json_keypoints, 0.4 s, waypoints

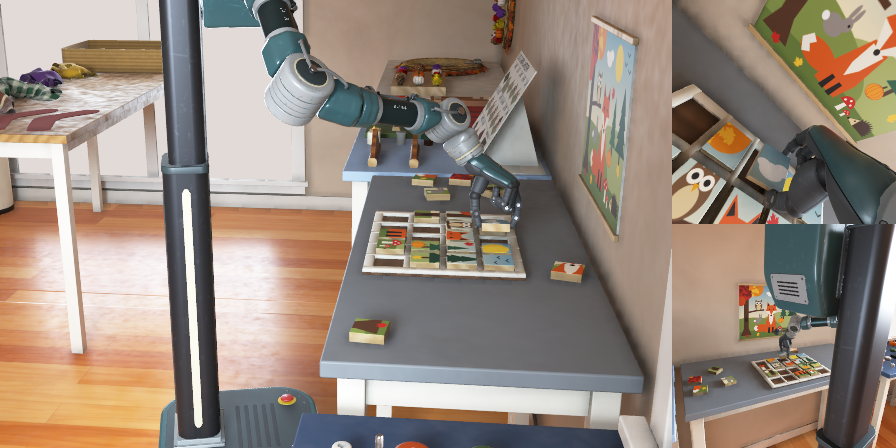R 498 -356 57, -4 -12 -99, 97 -25 -1, 32, tips 15 14 124, 15 79 125, 6 45 63, -10 43 56, -22 42 51. Base. Camera -55 -1941 589, 14 94 -31, 99 -15 0
{"arm": {"points": [502.9, -341.2, 176.4, 473.1, -349.4, 57.5, 523.9, -362.3, 57.2], "thumb": [15.0, 14.4, 124.2], "index": [15.4, 78.6, 125.4], "middle": [6.5, 45.0, 63.0], "ring": [-9.8, 43.2, 55.6], "little": [-21.9, 42.2, 50.8]}, "base": [0.0, 0.0, 0.000]}

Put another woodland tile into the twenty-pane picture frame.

{"arm": {"points": [502.9, -342.7, 175.2, 480.0, -353.0, 56.3, 516.7, -362.3, 56.1], "thumb": [15.6, 25.1, 123.1], "index": [16.3, 68.1, 124.3], "middle": [6.5, 44.5, 63.6], "ring": [-9.9, 43.6, 55.4], "little": [-21.4, 41.9, 51.0]}, "base": [-0.2, -0.6, 0.000]}
